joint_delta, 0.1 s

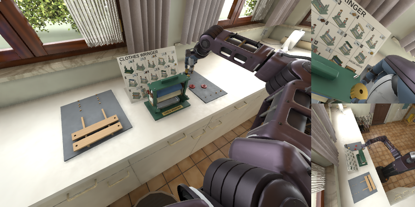R joints 125 75 -116 91 78 -67 34, 514 -441 256, -1 -1 -100, 96 -29 0, 11, tips 13 23 104, 13 56 105, 5 38 52, -9 35 47, -18 35 43. Torso joints 770. Base. Head -28 46. Camera 122 -41 559, 61 -32 -72, -47 -88 0

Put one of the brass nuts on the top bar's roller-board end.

R484464501494607562344489t502515495i502485495m500500500r500500500l500500500 T499 B500500500
